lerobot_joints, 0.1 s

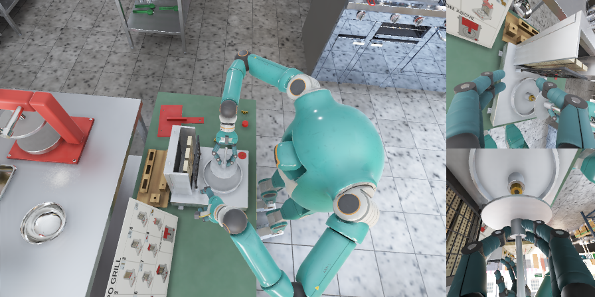R joints 52 69 -46 133 82 -55 -97, 363 -90 202, 13 62 -78, -97 23 3, 15, tips 0 -22 145, 12 9 146, -12 11 146. L joints 56 52 -31 118 -108 74 -26, 484 83 258, 33 -55 -77, -8 -83 55, 51, tips 0 34 146, 12 -33 147, -12 -33 147. Torso joints 468. Base. Camera 508 355 1174, -13 -46 -88, -98 18 5
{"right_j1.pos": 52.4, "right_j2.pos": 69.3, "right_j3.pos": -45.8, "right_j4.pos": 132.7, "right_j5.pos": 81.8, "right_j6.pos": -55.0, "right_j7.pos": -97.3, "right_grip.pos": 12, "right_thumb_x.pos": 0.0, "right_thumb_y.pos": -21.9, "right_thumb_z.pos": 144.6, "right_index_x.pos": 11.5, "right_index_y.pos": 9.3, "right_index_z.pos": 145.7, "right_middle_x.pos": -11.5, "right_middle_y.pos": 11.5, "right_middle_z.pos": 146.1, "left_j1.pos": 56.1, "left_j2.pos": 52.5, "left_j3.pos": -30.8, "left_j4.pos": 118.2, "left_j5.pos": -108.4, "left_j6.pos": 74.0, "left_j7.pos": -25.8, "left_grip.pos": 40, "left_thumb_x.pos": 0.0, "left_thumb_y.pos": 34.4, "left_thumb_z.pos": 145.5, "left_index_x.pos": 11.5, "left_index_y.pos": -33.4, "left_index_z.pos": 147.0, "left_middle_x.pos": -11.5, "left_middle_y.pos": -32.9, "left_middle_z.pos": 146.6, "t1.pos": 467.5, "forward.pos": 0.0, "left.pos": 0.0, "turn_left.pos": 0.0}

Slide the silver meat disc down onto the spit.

{"right_j1.pos": 50.1, "right_j2.pos": 68.0, "right_j3.pos": -48.2, "right_j4.pos": 131.4, "right_j5.pos": 77.8, "right_j6.pos": -52.8, "right_j7.pos": -98.3, "right_grip.pos": 0, "right_thumb_x.pos": 0.0, "right_thumb_y.pos": 6.6, "right_thumb_z.pos": 131.3, "right_index_x.pos": 11.5, "right_index_y.pos": -11.9, "right_index_z.pos": 134.5, "right_middle_x.pos": -11.5, "right_middle_y.pos": -12.5, "right_middle_z.pos": 133.1, "left_j1.pos": 56.2, "left_j2.pos": 52.5, "left_j3.pos": -30.7, "left_j4.pos": 118.2, "left_j5.pos": -108.3, "left_j6.pos": 74.0, "left_j7.pos": -25.8, "left_grip.pos": 40, "left_thumb_x.pos": 0.0, "left_thumb_y.pos": 34.2, "left_thumb_z.pos": 145.5, "left_index_x.pos": 11.5, "left_index_y.pos": -34.0, "left_index_z.pos": 147.0, "left_middle_x.pos": -11.5, "left_middle_y.pos": -32.6, "left_middle_z.pos": 146.6, "t1.pos": 467.1, "forward.pos": -0.1, "left.pos": -0.1, "turn_left.pos": 0.0}
